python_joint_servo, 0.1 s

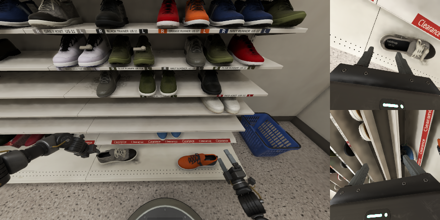R joints -11 52 -57 113 56 3 -59, 418 -327 467, 98 17 0, 0 0 -100, 95. L joints 46 57 -75 74 -47 -21 -72, 513 513 315, 25 5 -97, 22 -98 0, 61. Torso joints 371. Base. Head 0 42. Camera 134 0 1073, 74 0 -67, 0 -100 0
right.servo_j([-0.196, 0.901, -0.994, 1.970, 0.985, 0.045, -1.023])
right.gripper.move(0.095)
left.servo_j([0.810, 0.994, -1.304, 1.299, -0.824, -0.359, -1.248])
left.gripper.move(0.061)
torso.move(0.371)
base.move(0.000, 0.000, 0.000)
head.move(-0.001, 0.733)

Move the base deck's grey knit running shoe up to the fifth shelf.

right.servo_j([-0.195, 0.900, -0.995, 1.969, 0.984, 0.044, -1.023])
left.servo_j([0.797, 0.966, -1.312, 1.245, -0.792, -0.344, -1.277])
head.move(0.000, 0.733)
